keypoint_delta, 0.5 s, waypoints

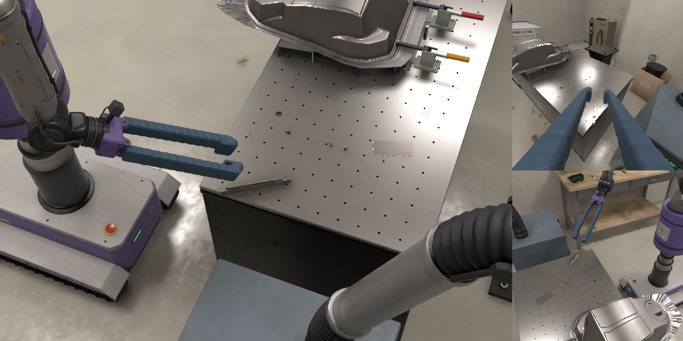R -134 1278 924, 82 55 17, 20 0 -98, 42. Camera 1422, -4 82 57, 100 5 0

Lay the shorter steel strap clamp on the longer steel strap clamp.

done
